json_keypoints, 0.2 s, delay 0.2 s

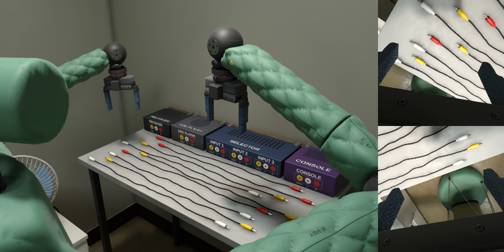R 635 94 1061, 0 0 -100, 0 -100 0, 110. L 632 655 965, 0 -7 -100, 58 -81 6, 110. Base. Camera 17 -521 1431, 57 72 -40, 77 -64 -5
{"right": {"points": [635.3, 93.9, 1181.2, 635.1, 158.6, 1061.0, 635.1, 28.6, 1061.4]}, "left": {"points": [631.4, 664.1, 1084.2, 669.6, 602.7, 968.5, 594.3, 708.3, 960.6]}, "base": [0.0, 0.0, 0.000]}

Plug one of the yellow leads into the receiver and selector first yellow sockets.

{"right": {"points": [635.3, 94.1, 1181.1, 635.2, 158.8, 1060.9, 635.1, 28.8, 1061.3]}, "left": {"points": [663.8, 644.9, 1083.9, 703.6, 590.1, 965.5, 624.0, 692.8, 962.5]}}
